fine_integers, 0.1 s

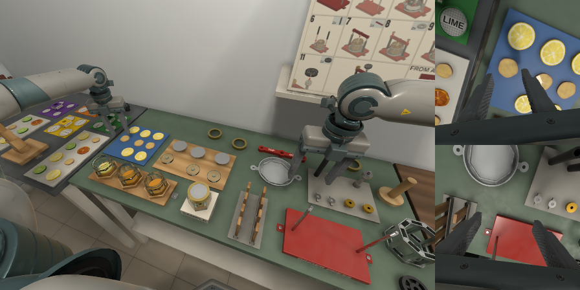R 502 -121 158, 0 0 -100, 15 -99 0, 93. L 553 651 58, -1 0 -100, 50 -86 0, 51. Base. Head 20 45. Camera 132 30 587, 66 24 -71, 34 -94 0
50224,-12099,15773,31312,2367,6,9306,55278,65133,5782,30295,8204,-108,5134,0,0,0,3476,7854

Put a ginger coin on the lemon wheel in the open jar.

50188,-12109,15801,31324,2367,4,9306,55722,65371,5480,30334,8213,17,5134,1,-2,0,3466,7850
